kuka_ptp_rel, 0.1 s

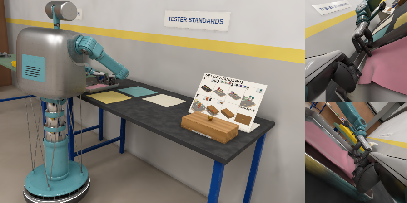R joints 52 28 -57 66 99 -41 -62, 576 -94 19, 18 29 -94, 37 87 34, 0, tips 21 44 80, 17 51 125, 6 44 75. L joints 51 5 -40 46 86 -41 -67, 614 -13 16, 20 -38 -90, -43 79 -44, 0, tips 21 -44 80, 18 -44 123, 6 -43 75. Torso joints 349. Base. Camera -1222 -1170 548, 89 33 -30, 37 -93 8

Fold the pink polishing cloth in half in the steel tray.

; hold
